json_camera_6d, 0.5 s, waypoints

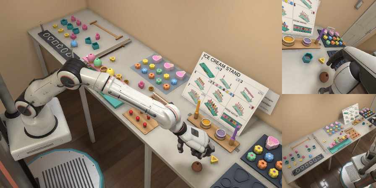R 242 266 1276, 0 70 71, 99 8 -8, 84, tips 21 14 177, 33 119 179, 9 119 178, -14 57 94, -30 55 84. Base. Camera 1204, 0 -71 -70
{"arm": {"position": [0.242, 0.266, 1.276], "rotation": [0.110, -0.706, 0.700, 0.994, 0.080, -0.076], "gripper": 0.084, "thumb": [0.021, 0.014, 0.177], "index": [0.033, 0.119, 0.179], "middle": [0.009, 0.119, 0.178], "ring": [-0.014, 0.057, 0.094], "little": [-0.030, 0.055, 0.084]}, "base": [0.000, 0.000, 0.000]}

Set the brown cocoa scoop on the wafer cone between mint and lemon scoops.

{"arm": {"position": [0.273, 0.313, 1.272], "rotation": [0.160, -0.696, 0.700, 0.987, 0.106, -0.120], "gripper": 0.084, "thumb": [0.021, 0.014, 0.177], "index": [0.033, 0.119, 0.179], "middle": [0.009, 0.119, 0.178], "ring": [-0.014, 0.057, 0.094], "little": [-0.030, 0.055, 0.084]}, "base": [0.000, 0.000, 0.000]}
